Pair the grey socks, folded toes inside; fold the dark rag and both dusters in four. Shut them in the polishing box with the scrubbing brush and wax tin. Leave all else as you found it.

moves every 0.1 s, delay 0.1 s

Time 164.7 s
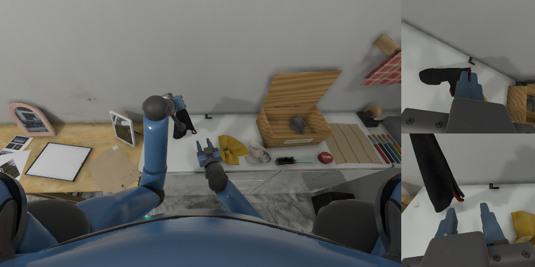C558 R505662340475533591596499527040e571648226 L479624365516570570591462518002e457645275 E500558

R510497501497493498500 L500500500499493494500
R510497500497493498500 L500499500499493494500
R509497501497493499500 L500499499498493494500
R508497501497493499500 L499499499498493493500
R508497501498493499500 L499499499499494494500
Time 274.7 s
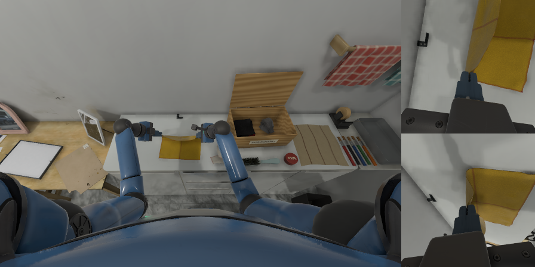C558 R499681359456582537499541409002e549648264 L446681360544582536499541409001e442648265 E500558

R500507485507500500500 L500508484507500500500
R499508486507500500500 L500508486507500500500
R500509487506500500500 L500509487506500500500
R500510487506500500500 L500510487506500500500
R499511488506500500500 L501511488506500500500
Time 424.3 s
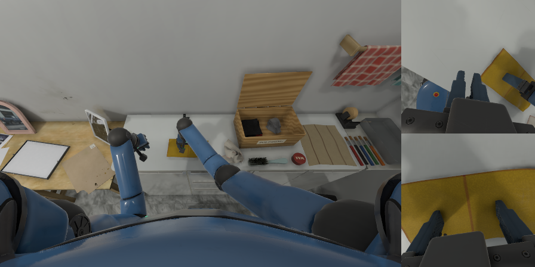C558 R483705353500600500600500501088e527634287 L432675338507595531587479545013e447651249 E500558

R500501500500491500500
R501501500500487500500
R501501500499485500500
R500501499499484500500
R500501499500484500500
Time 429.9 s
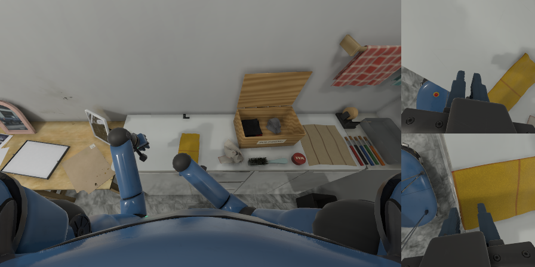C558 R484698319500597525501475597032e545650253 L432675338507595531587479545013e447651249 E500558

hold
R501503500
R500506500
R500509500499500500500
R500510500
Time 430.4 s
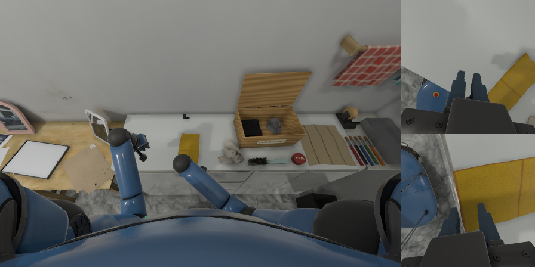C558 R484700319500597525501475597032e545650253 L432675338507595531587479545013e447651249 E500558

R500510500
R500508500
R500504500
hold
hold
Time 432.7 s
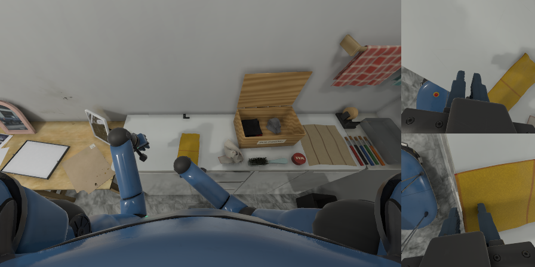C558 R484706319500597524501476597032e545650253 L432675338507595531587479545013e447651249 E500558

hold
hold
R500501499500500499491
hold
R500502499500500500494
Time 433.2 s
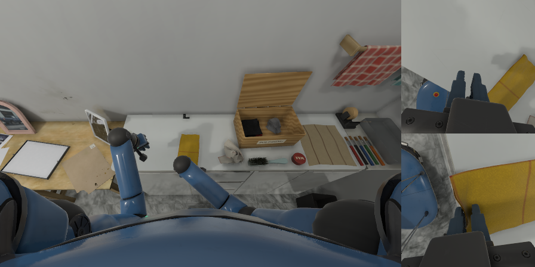C558 R484706319501597524501476597015e545649254 L432675338507595531587479545013e447651249 E500558

hold
R501503500499500500496
hold
hold
hold
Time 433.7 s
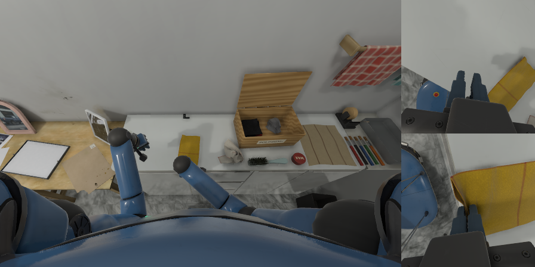C558 R484705319500597524501476597007e545649254 L432675339507595531587479545013e447651250 E500558

R501501501500500500497
R501498502
R501495503
R501490504
R500487504
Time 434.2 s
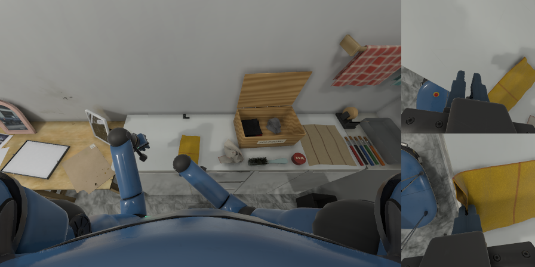C558 R484703320500597524501476597003e545649254 L432675338507595531587479545013e447651249 E500558

R499485505
R500485504500500500497
R500485504
R500488503
R500492502
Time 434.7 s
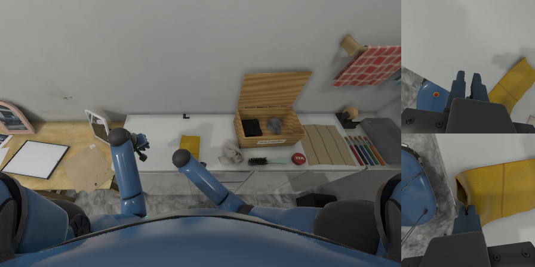C558 R484695322500597524501476597003e543649255 L432675338507595531587479545013e447651249 E500558

hold
hold
hold
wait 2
R500495504
R500490508
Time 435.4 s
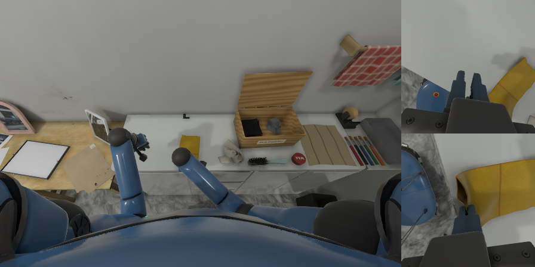C558 R484693322500597524501476597003e543649256 L432675338507595531587479545013e447651249 E500558

R500485512501500500500
R501480516
R501478518501500500500
R500477518502500500500
R500478518
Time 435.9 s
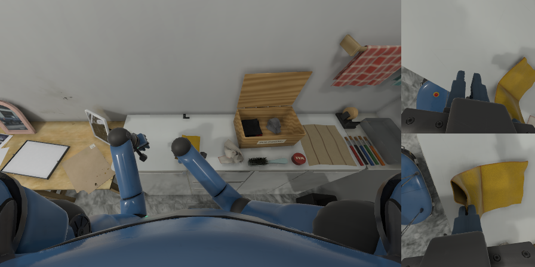C558 R484684330500597525501475597003e539648260 L432675338507595531587479545013e447651249 E500558

R500478517502500500500
R500477517
R500477518502500499500
R500477518503500499500
R501478518503500500500
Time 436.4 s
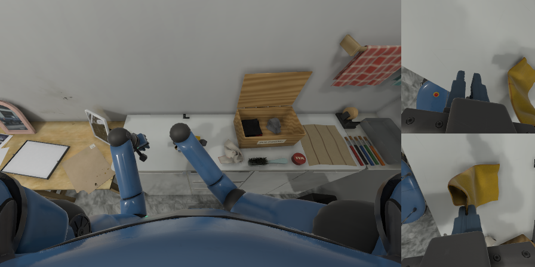C558 R484671340501596529500471596003e534645268 L432675338507595531587479545013e447651249 E500558

R501478518503500500500
R500477518504500500500
R500477517504500500500
R501477517504500500500
R501476517504500500500
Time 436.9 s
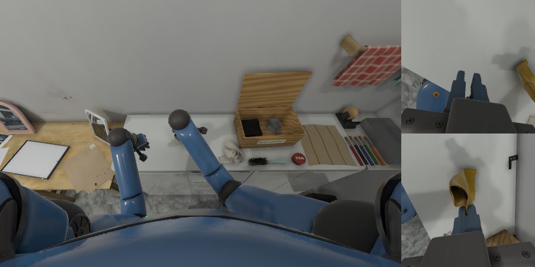C558 R484659350500594534500466594003e530641275 L432675338507595531587479545013e447651249 E500558

R500477515504501500500
R500479513504501500500
R500480512504501500500
R501480511505501501500
R501480511505501501500
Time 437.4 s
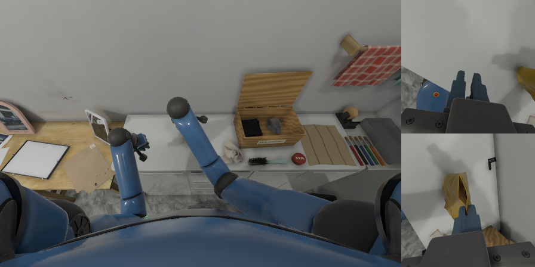C558 R484647358501591541502459591003e526637281 L432675338507595531587479545013e447651249 E500558

R501480511505501501500
R501480510506501500500
R500484507505501500500
R500489504503501500500
R501494502
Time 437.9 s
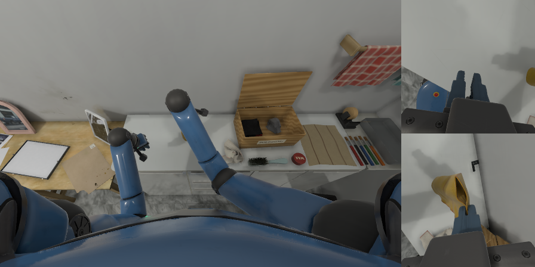C558 R485637363501587549504451587003e524635284 L432675338507595531587479545013e447651249 E500558

R500498500501500500500
R500500500
hold
hold
R500498500 L500498500
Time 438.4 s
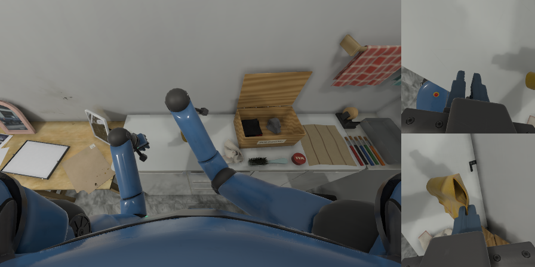C558 R485636363501587550504450586003e524634284 L432675338507595531587479545013e447651249 E500558

R500492500e500492500 L500491500e500492500
R500483500e500483500 L500483500e500483500
R500477499e500478500 L500478499e500479500
R500477499e500479501 L500478499e500479500
R500480499e500480500 L500480500e500480500
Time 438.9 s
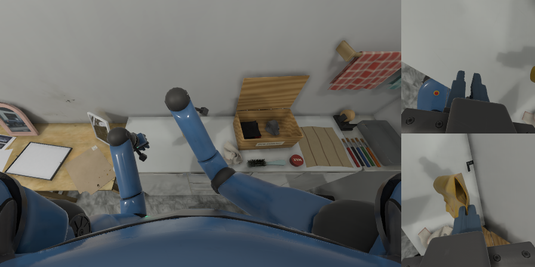C558 R485635363501587550504450586003e524635285 L432674338507595531587479545013e447652249 E500558

R500487500e502484499 L500486500e500483499
R500495500
hold
hold
hold
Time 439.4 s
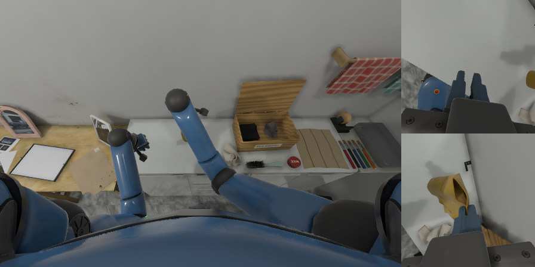C558 R485637363501587550504450586003e524634284 L432675338507595531587479545013e447651249 E500558

R500499500
hold
B500496500
B500485500
B500471500
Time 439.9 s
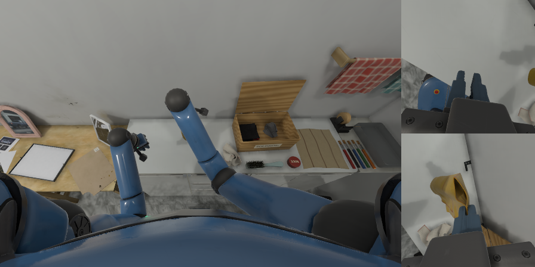C558 R485636363501587550504450586003e524634284 L432675338508595531587478545013e447651249 E500558

R505499500500500501500 B500458500
B500450500
B500447500
B500449500
B500455500
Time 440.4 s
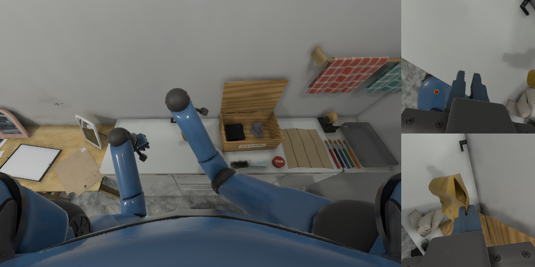C558 R484636363500587550504450587003e519634284 L431675338507595531587479545013e442651249 E500558

B500466500
B500480500
B500493500
hold
hold
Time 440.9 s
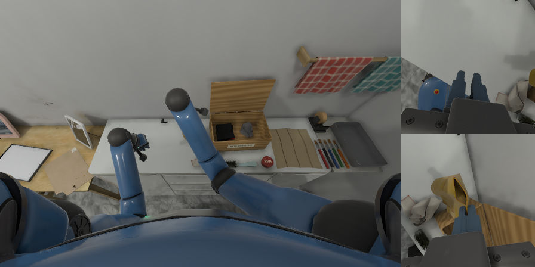C558 R484636363500587550504450587003e523634284 L431675338507595531587479545013e446651249 E500558

hold
hold
hold
B500500500
hold
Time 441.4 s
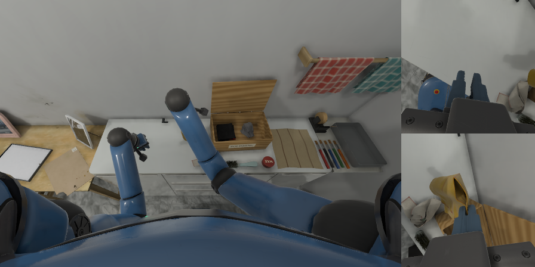C558 R485636363500587550504450587003e523634284 L432675338507595531587479545013e446651249 E500558

hold
hold
hold
hold
hold
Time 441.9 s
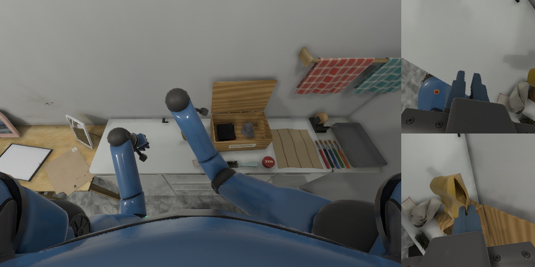C558 R485636363501587550504450587003e524634284 L432675338507595531587479545013e447651249 E500558

hold
hold
hold
hold
hold
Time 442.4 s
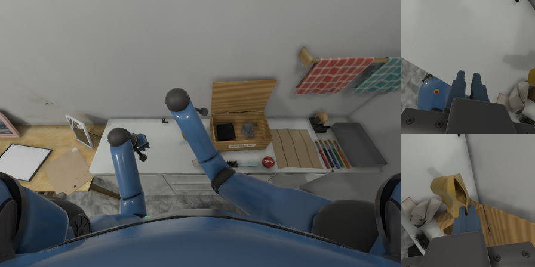C558 R485636363501587550504450587003e524634284 L432675338507595531587479545013e447651249 E500558

hold
hold
hold
hold
hold
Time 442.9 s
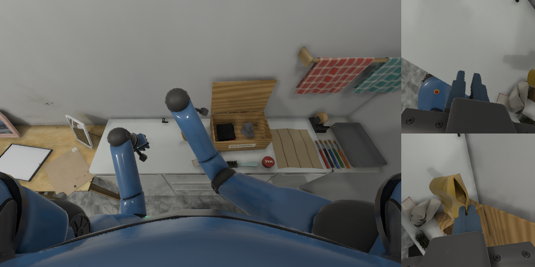C558 R485636363501587550504450587003e524634284 L432675338507595531587479545013e447651249 E500558

hold
hold
hold
hold
hold
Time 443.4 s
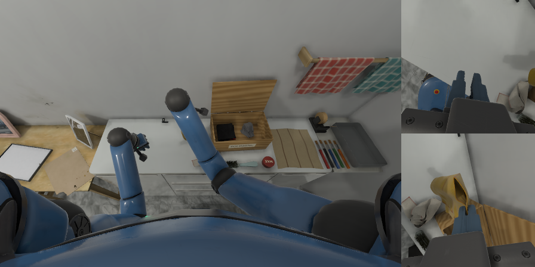C558 R485636363501587550504450587003e524634284 L432675338507595531587479545013e447651249 E500558

hold
hold
hold
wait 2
R506497503500501501500
R512493507501503502500
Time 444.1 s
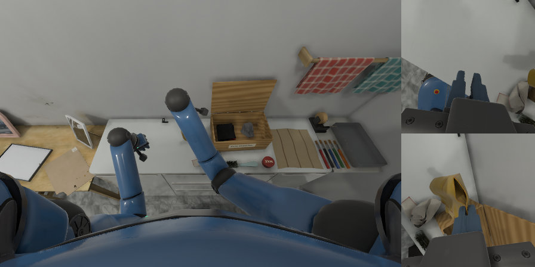C558 R485636363501587550504450587003e524634284 L432675338507595531587479545013e447651249 E500558

R521488511501505504500
R528485514501506505500
R531485516501506505500
R532486515501507505500
R532488514501507505500
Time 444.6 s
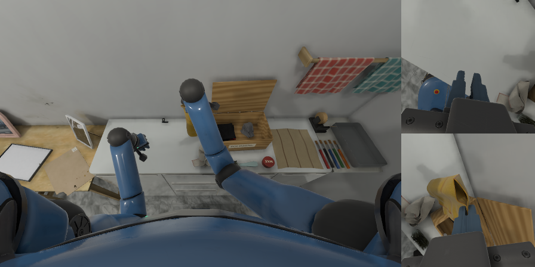C558 R497630370499586551515450585003e528633289 L432675338507595531587479545013e447651249 E500558

R532492514501508506500
R531495512501509506500
R530497510501510507500
R528499508500512507500
R526500506499513508500
